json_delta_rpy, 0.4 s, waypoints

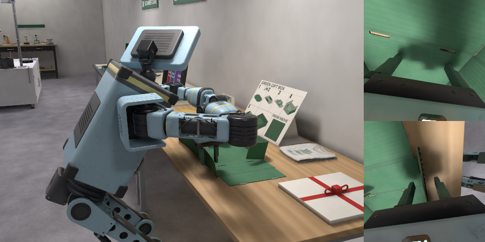R 346 -163 849, 5 1 -100, -100 1 -5, 50. L 519 96 817, 0 -21 -98, 100 1 0, 110. Base. Camera -182 -1409 1404, 30 91 -27, 95 -32 -1

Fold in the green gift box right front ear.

{"right": {"position": {"x": 3.0, "y": -32.2, "z": -4.2}, "rotation": {"roll": -0.2, "pitch": 0.2, "yaw": -0.1}}, "left": {"position": {"x": 1.1, "y": 1.5, "z": -12.9}, "rotation": {"roll": 0.3, "pitch": 0.2, "yaw": 0.2}}}
